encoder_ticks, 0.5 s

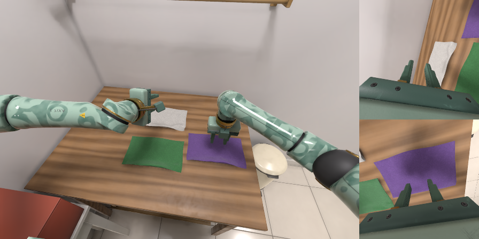R joints 61 21 -65 81 93 -115 92, 512 -118 109, -1 -1 -100, -4 -100 1, 42. L joints 85 48 -100 122 29 -70 23, 556 140 266, 84 -23 -49, -50 1 -86, 30. Torso joints 327. Base. Head 6 49. Camera 148 8 641, 66 7 -75, 10 -99 0
2743,2285,1303,2969,3111,741,3095,42,3019,2596,910,3441,2383,1252,2305,30,327,0,0,2048,2114,2602

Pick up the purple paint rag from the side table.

2705,2258,1318,2909,3039,793,3031,42,3019,2597,910,3441,2383,1253,2305,30,327,0,0,2048,2114,2601
